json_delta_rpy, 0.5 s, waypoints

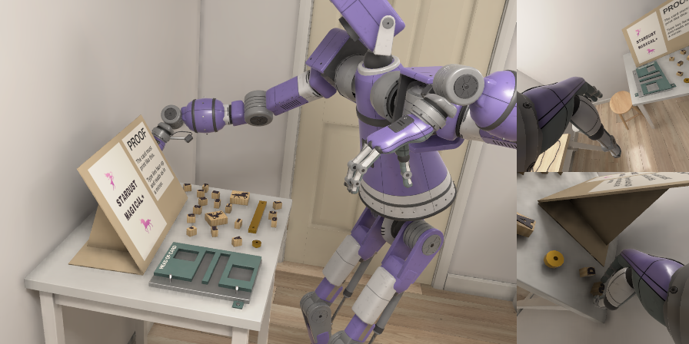R 574 -480 26, 30 -23 -93, 62 79 0, 17, tips 15 24 124, 15 70 125, 6 44 74, -10 40 66. L 269 358 363, 0 0 -100, -98 17 0, 96, tips 15 12 123, 21 -106 124, 4 -106 125, -13 -107 122. Base. Camera 824 1068 747, -36 -84 -40, -93 36 8

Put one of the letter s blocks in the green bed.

{"right": {"position": {"x": 0.3, "y": -0.2, "z": -2.0}, "rotation": {"roll": -0.1, "pitch": 0.0, "yaw": 0.0}, "grip": 0.09, "thumb": {"thumb_x": 0.1, "thumb_y": 4.9, "thumb_z": 0.0}, "index": {"index_x": 0.1, "index_y": -6.4, "index_z": 0.0}, "middle": {"middle_x": -0.1, "middle_y": -0.7, "middle_z": -0.4}, "ring": {"ring_x": 0.0, "ring_y": 0.1, "ring_z": 0.0}}, "left": {"position": {"x": 0.0, "y": 0.0, "z": -0.1}, "index": {"index_x": 0.1, "index_y": 0.1, "index_z": 0.0}, "middle": {"middle_x": 0.0, "middle_y": 0.1, "middle_z": 0.0}}, "base": {"forward": -0.1, "left": -0.1, "turn_left": 0.0}}
